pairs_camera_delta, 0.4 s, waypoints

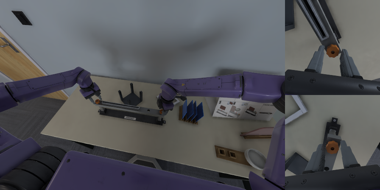R 127 97 603, 0 61 79, 22 77 -60, 38. L -309 33 652, 0 61 79, -73 54 -42, 38. Base. Camera 707, 0 -61 -79

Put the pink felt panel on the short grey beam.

R: position x=+162 y=-34 z=-35 rotation rx=+0.7 ry=+4.4 rz=-0.7 grip=+3 | L: position x=-29 y=-35 z=-6 rotation rx=+2.9 ry=-13.5 rz=-24.5 | base forward=+0 left=+0 turn_left=+0.0
